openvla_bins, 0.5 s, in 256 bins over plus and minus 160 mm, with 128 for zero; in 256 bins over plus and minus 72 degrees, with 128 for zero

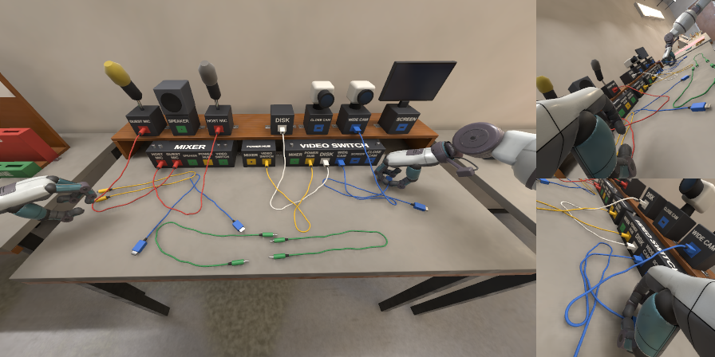R 435 19 654, 0 70 72, -77 -45 44, 0, tips 24 46 134, 28 66 136, 9 54 87. L -510 78 507, 39 39 83, -68 73 -2, 9, tips 24 -37 133, 26 -79 136, 8 -54 93. Base. Head 0 45. Camera 481, 0 -71 -71

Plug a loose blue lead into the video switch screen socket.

100 114 120 131 113 114 0 128 128 128 128 128 128 128 128 128 128 128 128 128 128 128 19 128 128 128 128 128 128 128 128 128 128 128 128 128 128
